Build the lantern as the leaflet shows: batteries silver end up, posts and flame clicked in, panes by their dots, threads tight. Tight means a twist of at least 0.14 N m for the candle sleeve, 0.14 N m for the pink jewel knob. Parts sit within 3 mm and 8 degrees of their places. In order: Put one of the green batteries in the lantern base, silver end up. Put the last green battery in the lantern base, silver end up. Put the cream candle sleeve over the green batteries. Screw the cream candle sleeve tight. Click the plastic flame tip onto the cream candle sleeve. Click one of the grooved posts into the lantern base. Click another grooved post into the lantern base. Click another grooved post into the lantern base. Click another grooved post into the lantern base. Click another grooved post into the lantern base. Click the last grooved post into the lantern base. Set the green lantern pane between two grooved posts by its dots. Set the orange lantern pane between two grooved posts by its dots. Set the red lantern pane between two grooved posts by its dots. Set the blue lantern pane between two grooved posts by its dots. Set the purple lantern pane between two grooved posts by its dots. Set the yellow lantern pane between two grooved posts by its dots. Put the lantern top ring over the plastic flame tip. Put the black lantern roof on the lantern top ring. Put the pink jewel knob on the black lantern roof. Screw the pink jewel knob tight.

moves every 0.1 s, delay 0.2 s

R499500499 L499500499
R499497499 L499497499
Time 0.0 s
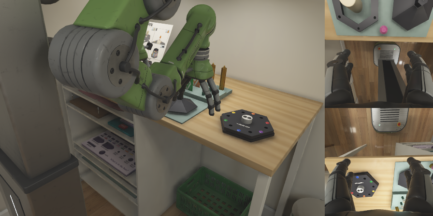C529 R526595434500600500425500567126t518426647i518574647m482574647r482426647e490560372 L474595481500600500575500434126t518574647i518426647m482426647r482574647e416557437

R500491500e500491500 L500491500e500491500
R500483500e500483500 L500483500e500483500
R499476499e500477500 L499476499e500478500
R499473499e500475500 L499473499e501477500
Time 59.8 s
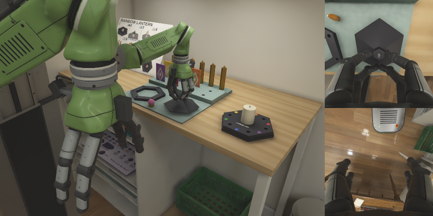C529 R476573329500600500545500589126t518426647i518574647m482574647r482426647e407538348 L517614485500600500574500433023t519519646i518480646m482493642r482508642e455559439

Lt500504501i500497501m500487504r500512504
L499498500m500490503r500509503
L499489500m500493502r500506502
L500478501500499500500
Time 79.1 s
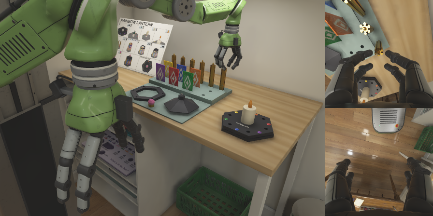C529 R476573329500600500545500589126t518426647i518574647m482574647r482426647e407538348 L573596526500600500595500533028t518522646i518478647m482478646r482522646e511526480

L498507499t500492500i500509500m500508500r500492500
L498504499t500497500i500505499m500504499r500496499
Lt500486495i500521491m500521492r500479492
Lt500475486i500537478m500536479r500464479
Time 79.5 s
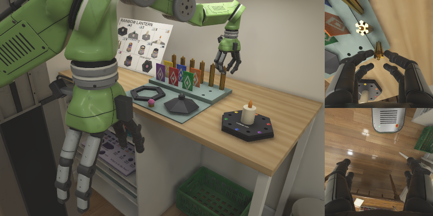C529 R476573329500600500545500589126t518426647i518574647m482574647r482426647e407538348 L573599526500600500595500533019t518517646i518483647m482483646r482517646e511526480

Lt500466479i500545468m500542470r500458470
Li500544469m500532476r500468476
Li500545468m500533476r500467476
Lt500468481
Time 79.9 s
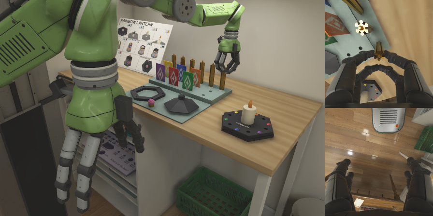C529 R476573329500600500545500589126t518426647i518574647m482574647r482426647e407538348 L573599526500600500595500533014t518515645i518485645m482495641r482505641e511526480

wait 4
L498498499
hold
hold
hold
L498486499
L498472498
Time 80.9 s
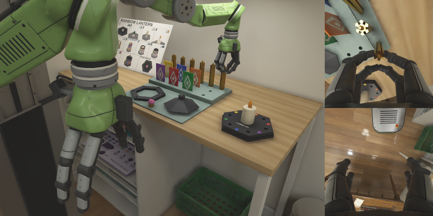C529 R476573329500600500545500589126t518426647i518574647m482574647r482426647e407538348 L573599526500600500595500533014t518515645i518485645m482495641r482505641e511526480

L497460492
L494454482
L491457466
L488466452499501501500
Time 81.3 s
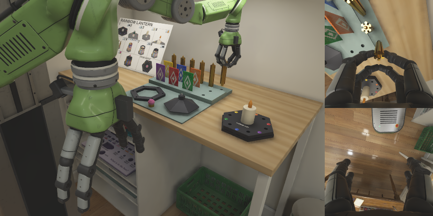C529 R476573329500600500545500589126t518426647i518574647m482574647r482426647e407538348 L572584523501600501595499533014t518514645i518485645m482495641r482505641e509528477

L486478443
L486487439
L485495438
L486499438499501502500
